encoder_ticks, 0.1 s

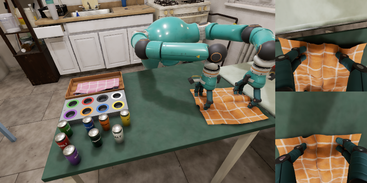R joints 134 43 -80 68 100 -94 -114, 629 -56 17, -1 0 -100, -98 20 1, 75, tips 0 -46 146, 12 46 147, -12 47 147. L joints 132 47 -81 58 -81 95 29, 671 129 16, -1 -1 -100, 98 -20 -1, 74, tips 0 47 145, 12 -45 146, -12 -44 146. Torso joints 221. Base. Camera 1061 -429 480, -78 13 -61, 21 98 -6
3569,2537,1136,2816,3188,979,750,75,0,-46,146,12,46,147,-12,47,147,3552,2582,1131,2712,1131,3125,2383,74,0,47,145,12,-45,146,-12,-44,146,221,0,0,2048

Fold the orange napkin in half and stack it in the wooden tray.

3568,2537,1135,2817,3187,980,750,59,0,-39,146,12,35,147,-12,36,147,3551,2581,1130,2711,1131,3124,2382,58,0,39,145,12,-36,146,-12,-36,146,221,0,0,2048
